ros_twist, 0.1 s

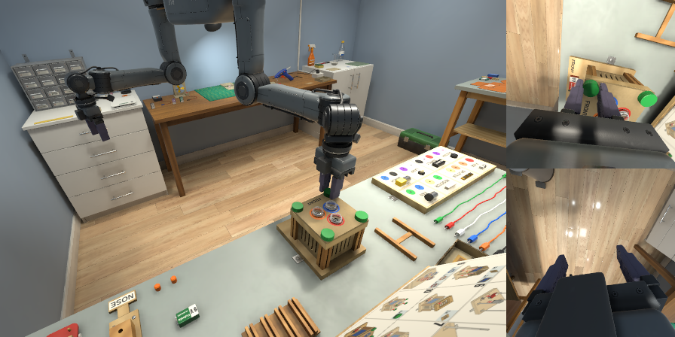R 393 -314 173, 0 0 -100, 0 -100 0, 94. L 137 576 138, 0 -1 -100, 33 95 0, 29. Base. Camera 663 776 565, -62 -57 -54, -65 76 -5

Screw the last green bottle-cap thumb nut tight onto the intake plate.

right_twist: {linear: {x: 0.000, y: 0.000, z: 0.000}, angular: {x: 0.00, y: 0.00, z: 0.00}}
right_gripper: {position: 0.094}
left_twist: {linear: {x: 0.000, y: 0.000, z: 0.000}, angular: {x: 0.01, y: 0.02, z: -2.18}}
left_gripper: {position: 0.019}
cmd_vel: {linear: {x: 0.000, y: 0.000}, angular: {z: 0.00}}
